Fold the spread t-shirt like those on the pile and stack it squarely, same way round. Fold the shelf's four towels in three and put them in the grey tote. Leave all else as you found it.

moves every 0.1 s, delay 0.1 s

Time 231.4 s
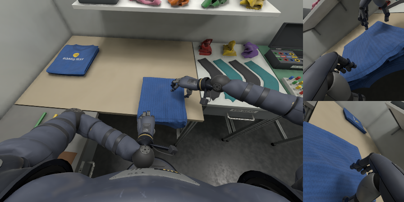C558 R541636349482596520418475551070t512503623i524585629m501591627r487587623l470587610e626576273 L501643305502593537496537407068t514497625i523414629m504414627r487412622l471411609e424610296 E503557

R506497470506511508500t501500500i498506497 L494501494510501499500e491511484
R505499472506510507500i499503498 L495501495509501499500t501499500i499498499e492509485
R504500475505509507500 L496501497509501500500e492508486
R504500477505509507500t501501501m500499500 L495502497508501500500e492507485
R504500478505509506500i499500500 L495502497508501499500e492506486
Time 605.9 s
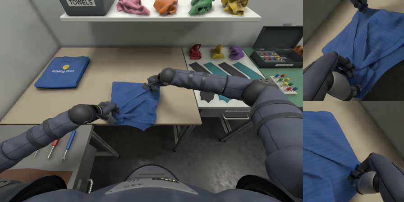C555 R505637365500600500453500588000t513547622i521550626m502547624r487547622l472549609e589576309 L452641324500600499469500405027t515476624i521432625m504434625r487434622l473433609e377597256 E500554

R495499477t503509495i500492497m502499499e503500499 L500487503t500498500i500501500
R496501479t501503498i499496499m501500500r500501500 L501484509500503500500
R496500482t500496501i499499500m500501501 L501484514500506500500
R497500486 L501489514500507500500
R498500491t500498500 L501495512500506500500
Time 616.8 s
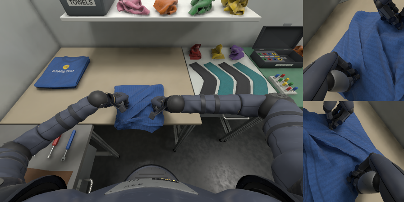C555 R510646335499600500447499585000t513549621i522548625m502548625r487547622l473549609e602583300 L464646341500600500454500411000t513449621i522449626m502453624r488453622l472451609e390605270 E500554

R514502495500497500500e512493494 L513501491499497500500
R514502495499498500500 L513501491499497500500
R513502495499498500500 L512501491500498500500
R511502495 L510501492500498500500
R509502497500499500500 L508501494
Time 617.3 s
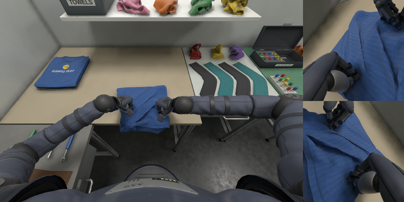C555 R516646332500600500443499582000t513549621i522548625m502548625r487547622l473549609e608579296 L471646336500600500458500409000t513449621i522449626m502453624r488453622l472451609e394609270 E500554

R506502498 L505501497500499500500
R503502499499499500500 L503501499
R502502499
hold
hold
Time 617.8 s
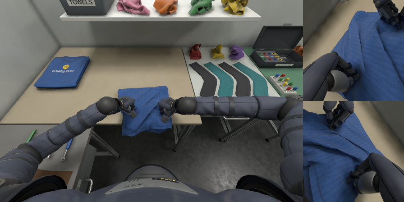C555 R519646331500600500441499581000t513549621i522548625m502548625r487547622l473549609e611579294 L473646335500600500459500409000t513449621i522449626m502453624r488453622l472451609e395611270 E500554

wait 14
R501501499 L501500500
R501495499t505518490i497488494m502495496r500504501l498504501 L501495499t505482490i498513494m502504498r499495501l499496501
R501488499501500500500t503493501i499507501m501512501r499518502l496517503 L501489499501500499500t502507501i499493500m501486502r499482502l497484503
R501481499502501501500t502469504i499529502m500529502r499534502l498531501 L500482500502500499500t502530504i500472502m500469503r498467501l498470502
R501476499504502502500t501462505i497537502m501530501r499532499l501532499 L499477499504499498500t501536504i498469500m500465502r499468500l500470500
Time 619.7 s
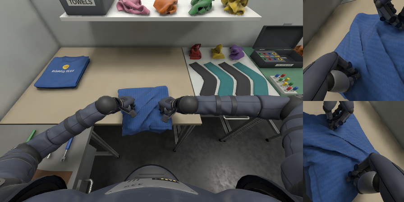C555 R519643331500600501441499581000t514551620i524549624m503552625r487557623l470558612e611577294 L473643334500600501459501409000t515450621i523445626m503448624r486444623l470442611e395610270 E500554

R502477497506505503500i499526501r501521498 L498477497507498497500t500536503i499480500m501476500r501480498
R503480494509507505500t500481500i499515499m502513499l502510498 L497481494509497497500i499489498m501488499r502490498l502490498
R505483491510509506500i499506499r501503499l501504499 L496483491511497496500t500509499m501496499l502494498
R506485489510509506500 L496485487511497496500
R508488486510509505500r500501500e509508485 L495488484511497496500e486496476
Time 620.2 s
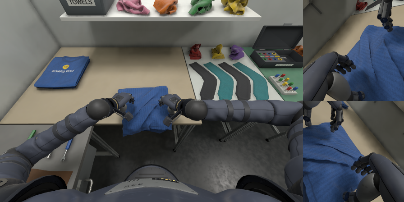C555 R521632328492598516452482586058t515511624i521583626m504584626r487584622l472586610e616578289 L472632332506598517464518408059t515490625i521417626m504416626r488415621l472414609e391609266 E500554

R509491485510509505500e508510484 L494490482511497496500
R509494485510508505500e508511483 L493494481510497496500
R508496485509507504500 L494496483508497497500
R507498489506505503500 L495498487506498498500
R505500493504503502500 L497500491504499498500
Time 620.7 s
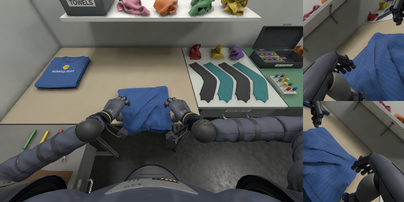C555 R525628321488593534467463587060t515509624i521584625m504584626r487585622l472587609e620584281 L469628324511593534471536411060t515490624i521416625m504416625r488415621l472413609e384608252 E500554

R502501497 L498501495
hold
hold
hold
hold
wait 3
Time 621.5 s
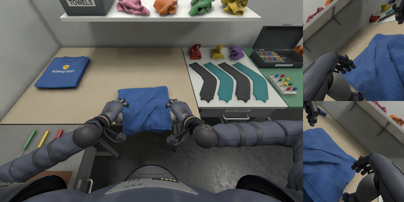C555 R526628320487592537469461587060t515509624i521584625m504584626r487585622l472587609e621586278 L468628322512592537472539412060t515490624i521416625m504416625r488415621l472413609e383607248 E500554

R500501499502501501500t500502500i500499500m500499500r500495500l500495500 L500500500503499499500t500505500i500495500m500495500r500495500l500496500
R500501498505501502500t501511499i500495500m500497499 L500501499506499499500
R500502496509502503500t500504500i500497500m500496500r500497500l500498500 L500503496509499498500
R499503494513503504500t500509500i500495500m500497500r500499500l500499500 L500504493513498496500i500498500l500499500
R498505491516504505500t501519497i500489499m500493499 L499505490516497495500
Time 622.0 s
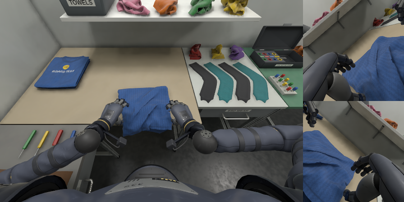C555 R526628319485588546473452583051t515516624i521581625m504581625r487581622l472583609e621588276 L468628321514588546474548416069t515495624i521411625m504411625r488410621l472409609e383608243 E500554

R498506489517504506500t500498500i500499500m500499500e493523487 L499506488517497495500
R497506485518504505500e491524487 L499507484518497496500e513507452
R497507483518505505500e488525486 L499508481519497496500e518505450
R497507479517505504500i500502500e487525486 L500509477518497496500e516500456
R497507477517504504500e486524486 L500509474516497497500e509497471
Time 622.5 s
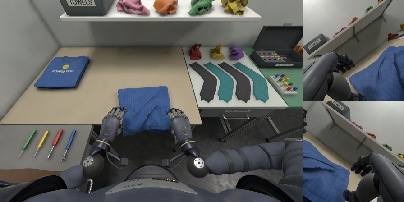C555 R524630314483569570483428567049t515516624i521579625m504579625r487580622l472582609e617601268 L467631315518569570484572433070t515495624i521411625m504411625r488410621l472408608e389610218 E500554

R496508476517504504500e484524487 L500510473517497497500e504497484
R496511476517504504500 L500512473518497496500
R496516477516504503500 L500517474519497496500
R497521479515503502500 L501525476519498497500
R497524482513502502500e482519485 L501531480518499497500e515518511
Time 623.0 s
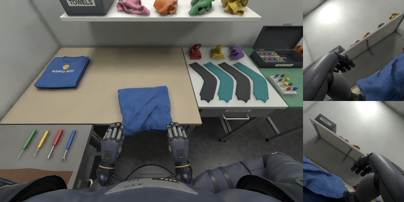C555 R522636300486540590494409540051t515514624i521579625m504580625r487580622l472582609e608614261 L467638300516539591493592462070t515495624i521411625m504411625r488410621l472408608e392610209 E500554

R497526486511501502500e484518478 L500533484516499497500
R497523490509501502500e487515477 L500528488513499498500
R499517493506501501500e490511483 L501521492509499499500
R500510496 L500512496505499499500
hold
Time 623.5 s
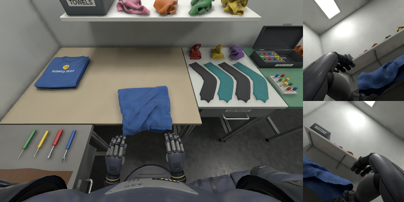C555 R521647294487524596497403524051t515514624i521579625m504580625r487580622l472582609e599623251 L467651293516516597497599484070t515495624i521411625m504411625r488410621l472408608e402619214 E500554

R499498501 L499500500500500500500
hold
hold
hold
hold
R500500502t500503500i500499500m500499500r500496500l500497500 L500500501t500507500i500493500m500493500r500493500l500494498
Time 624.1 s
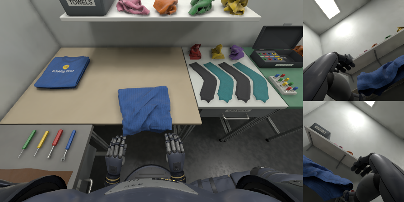C555 R521647294487524596497403524051t515514624i521579625m504580625r487580622l472582609e599623251 L467651293516516597497599484070t515495624i521411625m504411625r488410621l472408608e402620214 E500554

R500501504499500500500t501512499i500494500m500497500 L500500502499500500500t500508500i500492500m500492500r500492500l500494497
R501502508498500500500t500505500i500498500m500499500r500497500 L500500505497500500500
R502502511497500500500t501514498i500492499m500495499 L500501507495500501500
R502502513496500499500t499496501i500501500m500499500 L500501508495500501500t500501500
R501502514496500499500i500501500 L501500509495500501500
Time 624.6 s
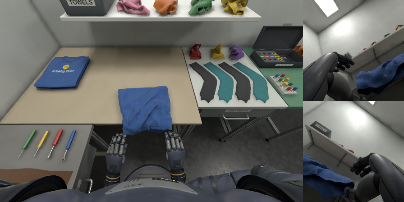C555 R521647297487526596497403526041t516521624i521576625m504578625r487577622l472579609e600622252 L468651294516519597497598481085t515503624i521403626m504403625r488403621l473406607e401619214 E500554

R501501515497500499500t499492501 L501500511494499501500
R502501516497500500500 L500500512494499501500
R502501516497500500500 L500500512495500501500
R501500516497500500500 L501500512496500500500
R500500515 L501500512496500500500
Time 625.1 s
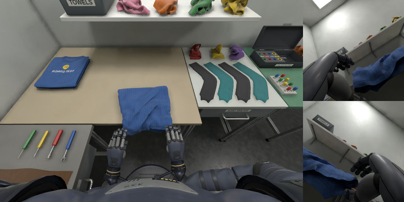C555 R522648305487532594496405532044t515518624i521576625m504576625r487577622l472579609e602620255 L468652300515529594495596471086t515504624i521403625m504403625r488402621l473406607e400619214 E500554

R500499513498500499500 L501499511496500501500
R500499510 L500499509497500501500
R500500507 L500500506498500500500
hold
R500500501
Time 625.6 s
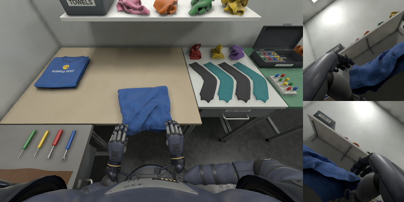C555 R523649312488536593495407535044t515517624i521576625m504576625r487577622l472579609e602619257 L468652306515536592494593465086t515504624i521403625m504403625r488402621l473406607e400619216 E500554

Re501498504
hold
hold
hold
Rt500502500i500499500m500499500r500499500 Lt500498500m500501500r500502500l499499500
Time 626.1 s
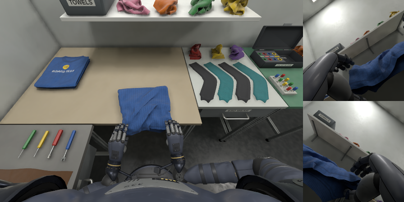C555 R523649312487536593495407535044t515517624i521576625m504577625r487577622l472579609e602619258 L468652306515536592495593464086t515504624i521403625m504403625r488402621l473406607e400619216 E500554

Rt500506500i500495500m500495500r500495500l500496500 L500500502t500494500i500505500m500505500r500506500l500506502
L500500504
Rt500505500i500495500m500495500r500495500l500496500 L500500506t500494500m500505500r500506500l500504501
Rt500504500i500495500m500495500r500494500l500496500 L500500505t500494500i500504500m500505500r500506500l500506500
Rt500504500m500495500l500496500 L500499503t500494500i500505500m500505500r500506500
Rt500504500i500495500m500495500r500494500l500495500 Lt500495500m500505500r500506500l500506500
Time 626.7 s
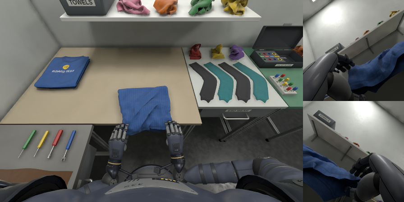C555 R523649312488536593495407535032t515524624i521570625m504570625r487571622l472574609e602619258 L468652308515536592495593464072t515496624i521408625m504409625r488410621l473412609e400619217 E500554

Rt500505500i500495500m500495500r500494500l500495500 Lt500495500i500504500m500505500r500505500l500506500
Rt500505500i500495500m500495500r500494500l501495500 L500500500t500495500i500505500m500505500r500505500l500506500
Rt500505500i500495500m500495500r500494500l501494500 Lt500495500m500505500r500505500l500506500
Rt500505500i500495500m500495500r500494500l500494500 Lt500496500i500505500m500505500r500505500l500506500
Rt500505500i500495500m500495500r500494500l500494500 Lt500496500i500505500m500505500r500505500l500506500
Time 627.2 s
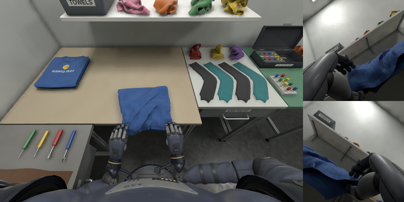C555 R523649312488536593495407535018t515530625i521563625m504563625r487562622l473566609e602619258 L468652308515536592495593464057t515488624i521416625m504417625r488418621l473422609e400620217 E500554

Rt500505500i500495500m500494500r500494500l500494500 Lt500496500i500505500m500505500r500505500l500506500
Rt500505500i500495500m500494500r500494500l500494500 Lt500496500i500505500m500505500r500505500l500505500
Rt500506500i500495500m500494500r500494500l500494500 Lt500496500i500505500m500505500r500505500l500505500
Rt500506500i500494500m500494500r500494499l500494500 Lt500496500i500505500m500505500r500504500l500505500
Rt500507499i500494499m500493499r500494499l500494500 Lt500496500i500505500m500505500r500504500l500505500
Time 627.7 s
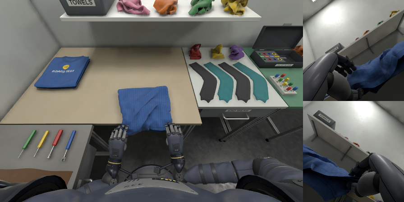C555 R523649312488536593495407535006t515535625i521557626m504556626r487554622l472558610e602619258 L468652308515536592495593464045t515483624i521422625m504423625r488425621l472430609e400620217 E500554

Rt500509499i500493499m500492499l500494500 Lt500496500i500505500m500505500r500504500l500505500
Rt500507498i500493498m500494498 Lt500496500i500505500m500505500r500504500l500505500
Rt501521493i499489496m500492496 Lt500496500i500506500m500505500r500504500l500505500
Rt503535485i498482492m501488493 Lt500496500i500506500m500505500r500504500l500505500
Rt504542479i497478490m501486492 Lt500495500i500506500m500505500r500504500l500505500
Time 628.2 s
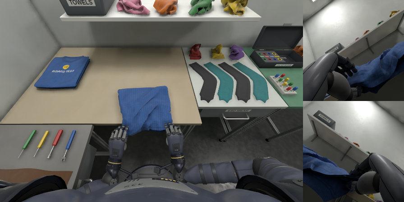C555 R523649312488536593495407535002t515536626i522553626m504554628r487547621l472549610e602619258 L468652308515536592495593464031t515477624i521431626m504432625r488432621l472438609e400620217 E500554

Lt500495500i500506500m500505500r500504500l500505500
Lt500495500i500506500m500505500r500504500l500505500
Lt500495500i500506500m500505500r500504500l500505500
Rt505541479 Lt500495500i500506500m500505500r500504500l500505500
Rm504485492 Lt500495500i500506500m500505500r500504500l501505500
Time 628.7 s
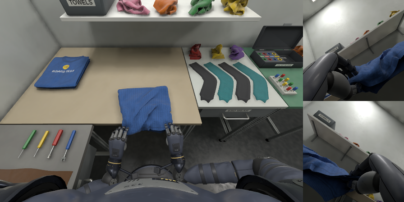C555 R523649312488536593495407535001t515538626i521552626m501554627r487547621l472549610e602619258 L468652308515536592495593464016t515471624i521440626m504439626r488438621l472446609e400620217 E500554

R500498500 L500498500t499495500i500506500m500506500r500504500
R500495500 L500494500t499495500i500507500m500506500r500504500
R500492501 L500489501t500495500i500507499m500506500r500504500
R500489501 L500485502t500494500i500508498m500506500r500504500
R500486501499499500500 L500482503499500500500t500493499m500506499r500504500
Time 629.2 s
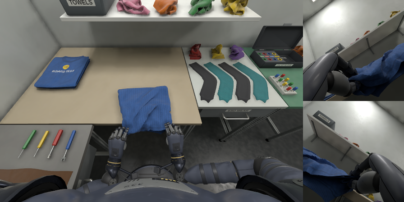C555 R523647312488536593495407535000t515539626i522552626m509555628r487547621l472549610e603618258 L468650308515536592495593464004t515465625i521446626m504446626r488444621l473451609e399619217 E500554

R501484503498500500500 L500481504498500501500t501492498i499506498m500503498r500507500e496495494
R500483505497500500500 L500480506497500501500t502477492i498513495m500507496r500507500
R499483507496500499500 L499479507496500500500t504465484i497520491m501510494r500505500
R499484510495500499500 L499481508496500500500t505461480i497523489m501512493
R499486510496500499500 L499484508496500501500
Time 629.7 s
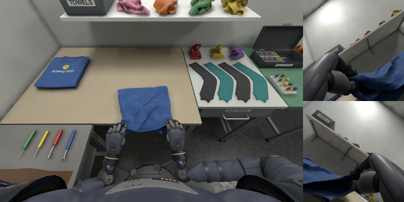C555 R523639314487539591495408539000t515539626i522552626m509555628r487547621l472549610e606615259 L468640311515540591494592461001t515464625i521448626m504449626r488452622l473451609e397616214 E500554

R500489508497500500500 L499488507497500501500
R500493506498500500500 L500492504498500500500m503511494
R500496503 L500496502
hold
Lm501512494
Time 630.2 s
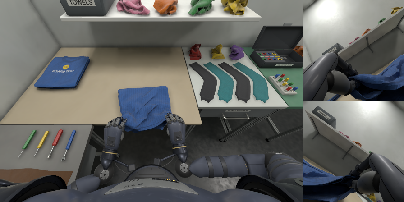C555 R522634318488545589494411545000t515539626i522552626m509555628r487547621l472549610e608613261 L468634314514545588493589455000t515463625i522448626m504449626r488453622l473451609e396615214 E500554

hold
hold
hold
hold
R500503499
R500506497502500500500 L500501499
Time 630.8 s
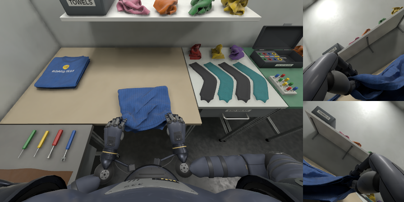C555 R522634318488545589494411544000t515539626i522552626m509555628r487547621l472549610e608613261 L468634314514545588493589456000t515463625i522448626m501450626r488453622l473451609e396615214 E500554

R500510495504500500500 L500504498502500500500
R500513493505500501500e495504499 L501506497503500500500
R501517492505500501500e494505499 L501507496503500500500
R501518492505500501500 L500508495503500499500
R501518492 L500510495504500499500
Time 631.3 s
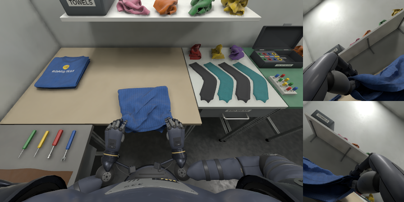C555 R523640315487537592495407537000t515539626i522552626m509555628r487547621l472549610e606616260 L468636312514541590493591459000t515463625i522448626m501450626r488453622l473451609e396616214 E500554

R501515494 L501510495504500500500
R500511496 L501508495503500500500
R500508498 L500505497
R500504499 L500503499
hold
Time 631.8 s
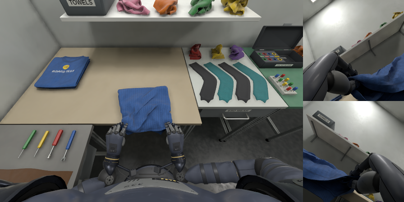C555 R523646313487536592495407536000t515539626i522552626m509555628r487547621l472549610e603618258 L468640310515537592494593464000t515463625i522448626m501450626r488453622l473451609e397617215 E500554

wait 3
Rt505540480
Rt503529487i498488494m495490494r500505501l499504500
Rt501507496i499503499m496501497r499513501l499510500
Rt501491498i499507498m497510498r499516500l499517501
Rt502488499i500512499m499511498r501510500l500512500
Rt502486500i500513499m499510499r501509500
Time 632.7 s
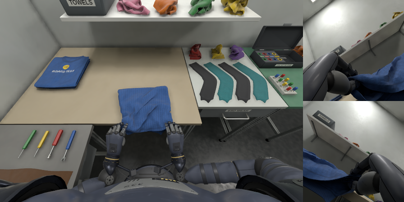C555 R523647312487536592495407536003t514539624i521556625m505558626r486557622l471558610e603618258 L468640310515537592494593464000t515463625i522448626m501450626r488453622l473451609e397617215 E500554

Rt500493501i500508501m499504500l502504499
Rt500498500i500502500m499500500
Rt500501500m500498500
Rl500501500
Ri500499500
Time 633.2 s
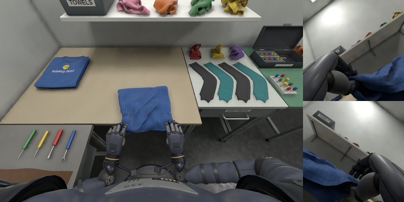C555 R523647312487536592495407536023t515528624i521566625m504565625r487566622l473568609e603618258 L468640310515537592494593464000t515463625i522448626m501450626r488453622l473451609e397617215 E500554

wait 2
R500500498
R500500496
R500500494
R500500492
R500500493
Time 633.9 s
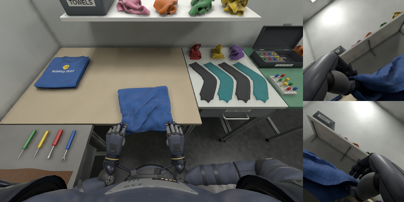C555 R523647311487536592495407536023t515528624i521565625m504565625r487566622l473568609e603618257 L468640310515537592494593464000t515463625i522448626m501450626r488453622l473451609e397617215 E500554

R500500495
R500501497
hold
R500500500
hold
Rt500503500i500497500m500496500r500495500l500496500
R500500502t500504500r500494500l500495500
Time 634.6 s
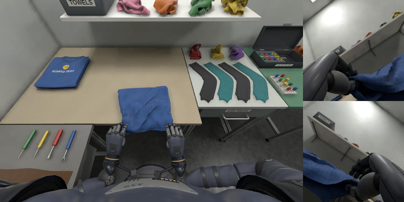C555 R523647309487536592495407536023t515528624i521565625m504565625r487566622l473568609e603619256 L468640310515537592494593464000t515463625i522448626m501450626r488453622l473451609e397617215 E500554

R500500504i500496500m500495500r500494500l500495500
Rt499504500i500496500m500495500r500494500l500495500
Rt499504500m500495500r500494500l500495500
Ri500496500m500495500r500494500l500494500
Rt500504500i500496500m500495500r500494499l500494500
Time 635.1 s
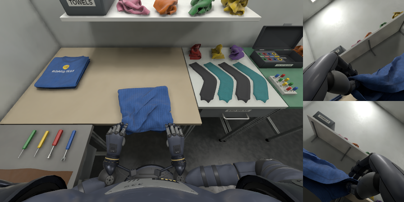C555 R523647310487536592495407536011t515533624i521560625m504558625r487557622l472560609e603619256 L468640310515537592494593464000t515463625i522448626m501450626r488453622l473451609e397617215 E500554

Rt500504500i500496500m500495500r500494499l500494500
Rt500504500i500496500m500495500r500494500l500494500
Rt500505500i500496500m500495500r500495500l500494500
Rt500505500i500495500m500494499
Rt500506500i500494500m500494499
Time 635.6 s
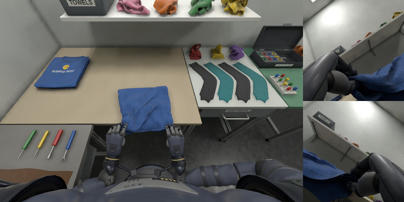C555 R523647310487536592495407536003t515536625i521556625m504553626r487550622l472552610e603619257 L468640310515537592494593464000t515463625i522448626m501450626r488453622l473451609e397617215 E500554

Rt500503499i500493499
Ri500492498
Rt502518494i499490496m501493496
Rt503532488i498485494m501490495
Rt505542480i497481491m501487493
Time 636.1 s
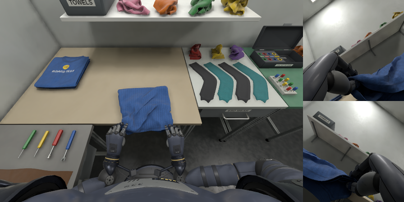C555 R523647310487536592495407536001t515535626i522551626m504550627r487547621l472549609e603619257 L468640310515537592494593464000t515463625i522448626m501450626r488453622l473451609e397617215 E500554

Ri497480490
Rt504539480i496479490
R500498500 L500499500
R500494500 L500497500
R500489501499500499500 L500494500499500500500
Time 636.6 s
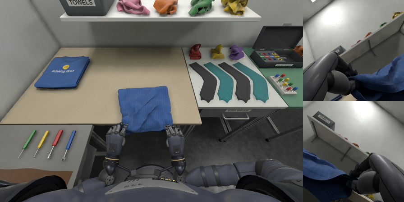C555 R523647310487536592495407536000t516539625i522553626m509551627r487547621l472549609e603619257 L468640310515537592494593464000t515463625i522448626m501450626r488453622l473451609e397617215 E500554

R500484503497500499500 L500491501498500500500
R500480504497500500500 L500489503497500500500
R500478505497500500500e508492507 L500486504496500500500
R500478507497500500500 L500485505496501501500
R500478509496500500500 L500484506496501501500
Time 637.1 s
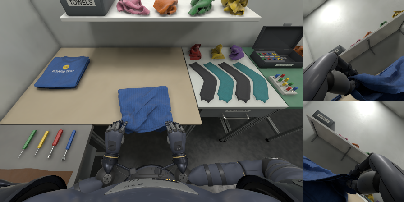C555 R523638311488540591494409540000t516539625i522553626m509552627r487547621l472549609e607616258 L468635311515541590494591460000t515463625i522448626m501450626r488453622l473451609e396616214 E500554

R500478511496500499500 L499484508496500501500
R499479513497499499500 L498484510497499501500
R499481515497500500500 L499484511497500500500e504502498
R499484515497500500500 L499484511497500500500
R499487512497500500500 L499487509498500500500
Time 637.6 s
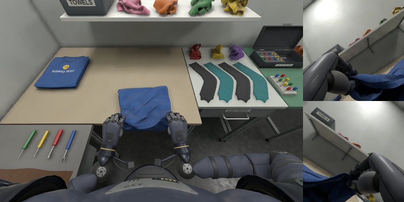C555 R522627318488547588494412546000t516539625i522553626m509552627r487547621l472549609e610612262 L468627316514547587492588454000t515463625i522448626m501450626r488453622l473451609e396615213 E500554

R500491508 L499491507499500500500
R500495505 L499495504499500500500
hold
L500499500
hold
